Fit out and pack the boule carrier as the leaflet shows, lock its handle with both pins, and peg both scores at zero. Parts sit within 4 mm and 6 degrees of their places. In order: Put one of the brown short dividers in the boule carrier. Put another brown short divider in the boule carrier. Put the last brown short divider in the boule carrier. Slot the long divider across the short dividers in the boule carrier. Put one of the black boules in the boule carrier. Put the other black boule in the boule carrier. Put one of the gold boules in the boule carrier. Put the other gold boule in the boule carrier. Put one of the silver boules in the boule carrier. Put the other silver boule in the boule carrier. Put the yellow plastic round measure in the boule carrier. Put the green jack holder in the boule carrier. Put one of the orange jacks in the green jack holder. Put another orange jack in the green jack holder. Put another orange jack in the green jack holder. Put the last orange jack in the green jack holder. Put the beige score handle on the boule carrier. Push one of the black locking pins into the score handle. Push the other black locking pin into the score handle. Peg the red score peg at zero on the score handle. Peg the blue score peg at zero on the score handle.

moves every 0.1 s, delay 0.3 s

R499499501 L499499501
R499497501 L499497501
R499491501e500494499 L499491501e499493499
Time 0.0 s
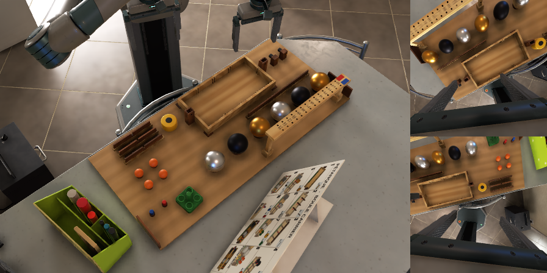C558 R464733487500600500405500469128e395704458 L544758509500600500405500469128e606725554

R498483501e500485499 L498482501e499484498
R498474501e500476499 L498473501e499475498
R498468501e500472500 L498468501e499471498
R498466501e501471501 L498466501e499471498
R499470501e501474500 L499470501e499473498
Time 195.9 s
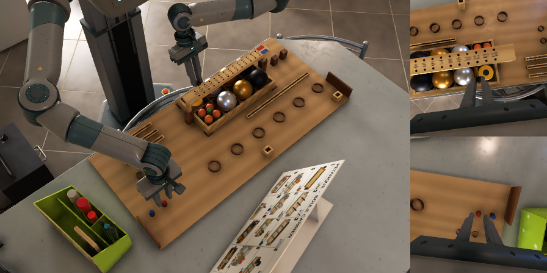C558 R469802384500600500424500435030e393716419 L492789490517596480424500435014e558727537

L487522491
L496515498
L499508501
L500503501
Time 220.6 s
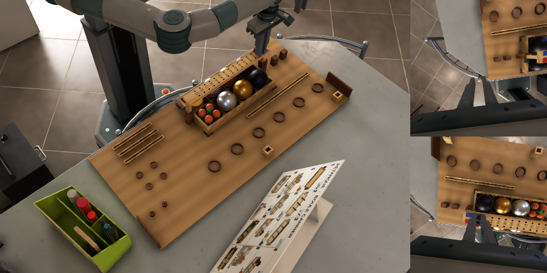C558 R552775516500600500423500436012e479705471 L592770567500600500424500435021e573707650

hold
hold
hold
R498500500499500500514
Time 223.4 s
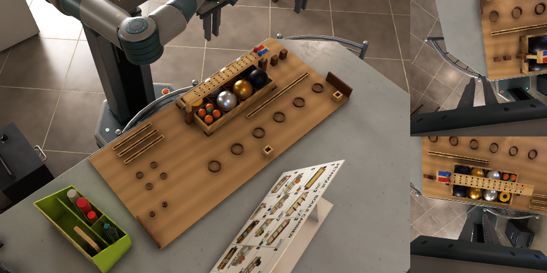C558 R507757518500600500424499436023e459691449 L592771567500600500424500435021e573707650

hold
hold
hold
hold
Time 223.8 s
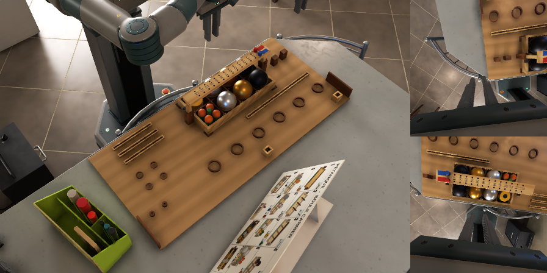C558 R507758519499600500424499435023e460691449 L592770567500600500424500435021e573707650

hold
hold
hold
hold
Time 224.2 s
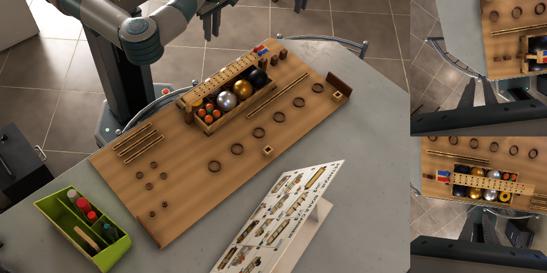C558 R507758519499600500424499435023e460691449 L592770567500600500424500435021e573707650

hold
hold
hold
hold
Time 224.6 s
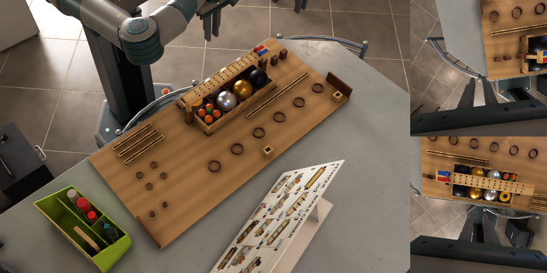C558 R507758519499600500424499435023e460691449 L592770567500600500424500435021e573707650

done
